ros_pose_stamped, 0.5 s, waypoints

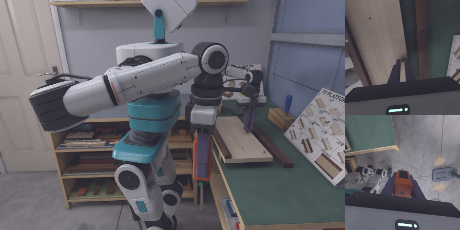R 298 -421 232, -1 0 -100, -2 -100 0, 42. L 462 179 81, 0 0 -100, 96 27 0, 14. Base. Camera 338 -871 542, -23 90 -36, 97 24 -2
right_pose: {position: {x: 0.2976, y: -0.4205, z: 0.2323}, orientation: {x: -1.000, y: 0.008, z: 0.007, w: 0.000}}
right_gripper: {position: 0.0418}
left_pose: {position: {x: 0.4615, y: 0.1791, z: 0.0815}, orientation: {x: -0.603, y: -0.798, z: -0.002, w: 0.001}}
left_gripper: {position: 0.0142}
base: {forward: 0.0000, left: 0.0000, turn_left: 0.000}

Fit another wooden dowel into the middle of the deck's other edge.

right_pose: {position: {x: 0.2972, y: -0.4203, z: 0.2335}, orientation: {x: -1.000, y: 0.007, z: 0.008, w: -0.001}}
right_gripper: {position: 0.0317}
left_pose: {position: {x: 0.4616, y: 0.1790, z: 0.0840}, orientation: {x: -0.600, y: -0.800, z: -0.001, w: -0.001}}
left_gripper: {position: 0.0002}
base: {forward: -0.0001, left: -0.0001, turn_left: 0.000}
